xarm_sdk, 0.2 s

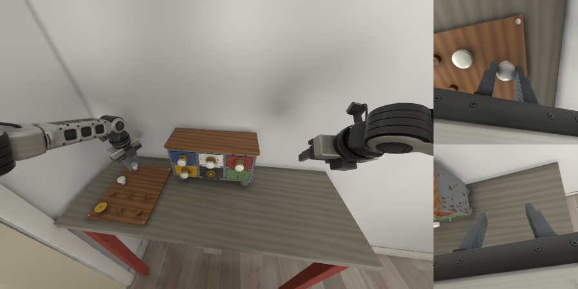R 472 -216 236, 56 2 -83, 5 -100 0, 62. L 518 449 53, 4 1 -100, 93 -36 3, 28. Base. Camera 126 14 526, 78 12 -62, 16 -99 0
right.set_servo_cartesian([472.0, -216.0, 235.5, 179.8, -34.4, 2.7])
right.set_gripper_position(483)
left.set_servo_cartesian([518.4, 448.6, 53.4, 178.2, -1.2, 68.8])
left.set_gripper_position(218)
base.move(0.0, 0.0, 0.0)

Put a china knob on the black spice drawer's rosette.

right.set_servo_cartesian([471.6, -215.9, 235.8, 179.8, -34.4, 2.7])
left.set_servo_cartesian([502.6, 417.9, 65.3, 171.3, -3.2, 72.6])
left.set_gripper_position(171)
